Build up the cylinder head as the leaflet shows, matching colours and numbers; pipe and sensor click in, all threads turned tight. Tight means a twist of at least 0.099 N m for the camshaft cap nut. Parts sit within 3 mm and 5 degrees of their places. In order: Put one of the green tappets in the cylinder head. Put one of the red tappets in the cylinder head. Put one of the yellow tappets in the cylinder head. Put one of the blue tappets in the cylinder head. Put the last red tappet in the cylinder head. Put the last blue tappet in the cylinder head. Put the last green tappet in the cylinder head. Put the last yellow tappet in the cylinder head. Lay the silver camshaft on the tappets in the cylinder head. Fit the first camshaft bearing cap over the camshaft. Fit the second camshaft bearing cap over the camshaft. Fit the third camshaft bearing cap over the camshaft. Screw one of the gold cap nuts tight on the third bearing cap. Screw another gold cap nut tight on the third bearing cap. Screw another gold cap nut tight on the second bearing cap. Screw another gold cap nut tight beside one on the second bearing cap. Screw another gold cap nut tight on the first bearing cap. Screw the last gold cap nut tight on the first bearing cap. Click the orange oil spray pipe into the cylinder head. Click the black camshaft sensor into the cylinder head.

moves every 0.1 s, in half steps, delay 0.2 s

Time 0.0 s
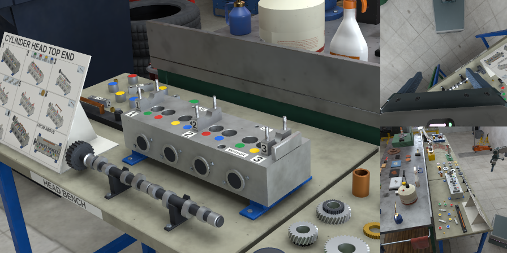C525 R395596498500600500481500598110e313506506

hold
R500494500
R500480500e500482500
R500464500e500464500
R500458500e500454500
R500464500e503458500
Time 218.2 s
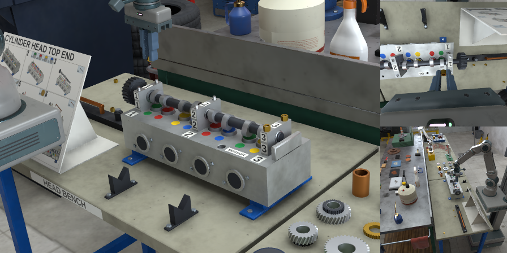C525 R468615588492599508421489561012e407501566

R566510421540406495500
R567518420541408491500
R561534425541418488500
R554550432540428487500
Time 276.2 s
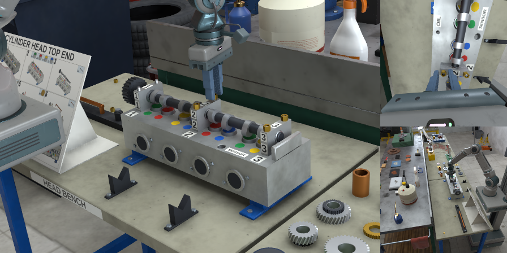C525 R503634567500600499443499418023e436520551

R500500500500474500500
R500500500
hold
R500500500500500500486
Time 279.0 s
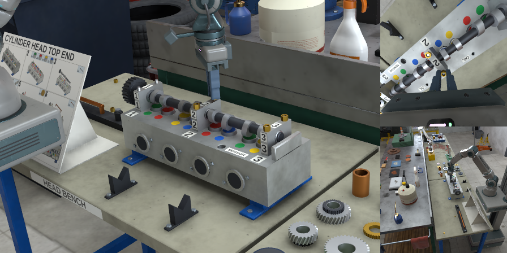C525 R503634567499600500488500599012e436519574

R500500500500616500500
R500500500500616500500
R500500500500616500500
R500500500500616500500
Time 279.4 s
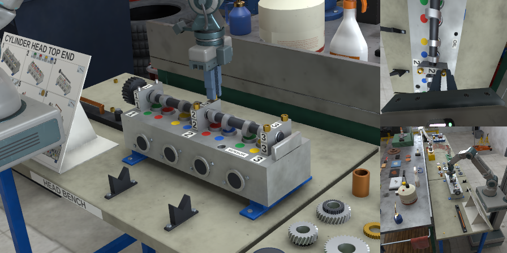C525 R503634567499600500566500575012e436520582

R500500500500616500500
R500500500500614500500e500520550
R500500500499614501500
R500500500499616501500
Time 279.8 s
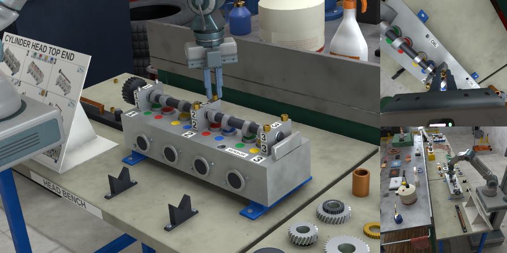C525 R503634567500600500599500512012e436522590

R500500500500616500500
R500500500500616500500
R500500500500616500500
R500500500500608500500
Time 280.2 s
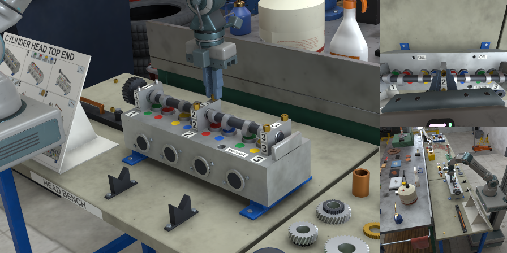C525 R503634567500600500568500427012e436527600

R500500500499568501500
R500500500499526501500
hold
hold
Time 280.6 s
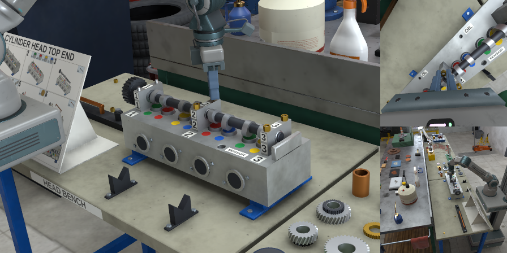C525 R503634567500600500504500400012e437532606

R500500500500500500511
hold
hold
hold
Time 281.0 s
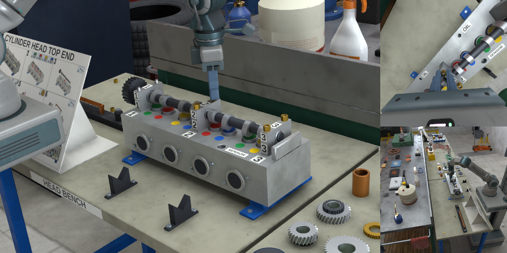C525 R503634567500600500502500400018e437532607

R500500500500492500500
R500500500500454500500
R500500500500412500500
R501498499500388500500
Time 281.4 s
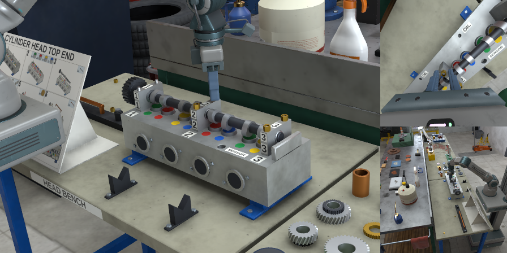C525 R503634567500600500504500400023e437532607

R500498500500384500500
R500498500501384499500
R500500500501384499500
R499500499500384500500
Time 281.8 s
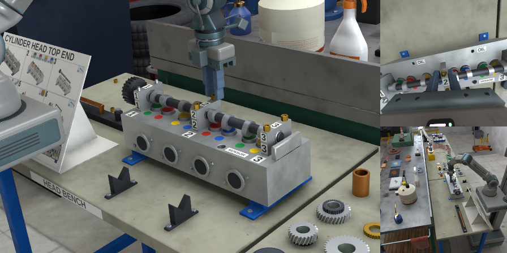C525 R503634567500600500569500428023e436527599

R500500500500384500500
R499500501500384500500
R500500500500386500500
R500500500500386500500
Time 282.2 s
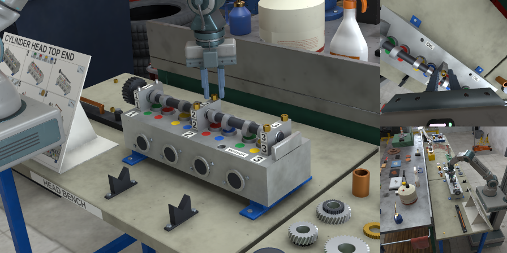C525 R503634567500600500600500503023e436523591

R500498500500384500500
R499498499500384500500
R500500500500384500500
R500500500500384500500
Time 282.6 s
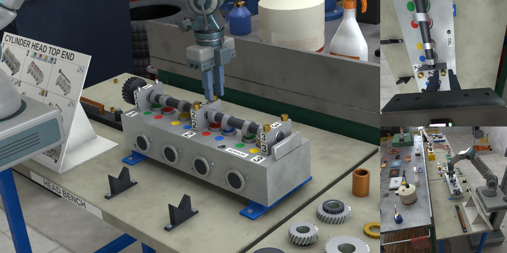C525 R503634567500600500565501576023e436520583

R500500500500384500500
R500500500500386500500
R500500500500386500500
R500500500500384500500
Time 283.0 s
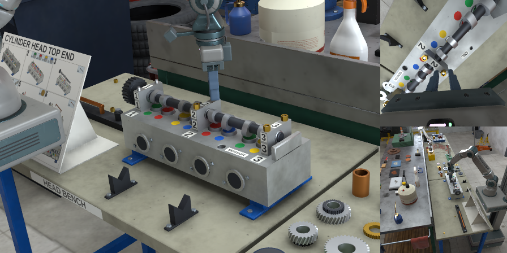C525 R503634567500600499486500599023e436518575

R500500500500384500500
R499500499500384500500
R500500500500384500500
R500500500500386500500
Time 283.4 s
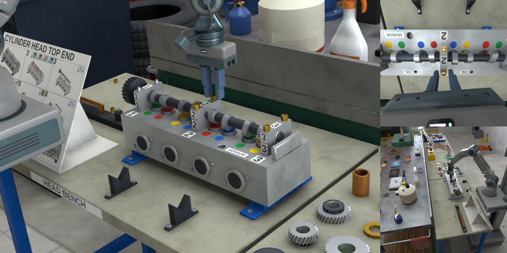C525 R503634567500600499417500556023e436518567

R500500500500386500500
R499500501500384500500
R499500501500384500500
R500500500500384500500
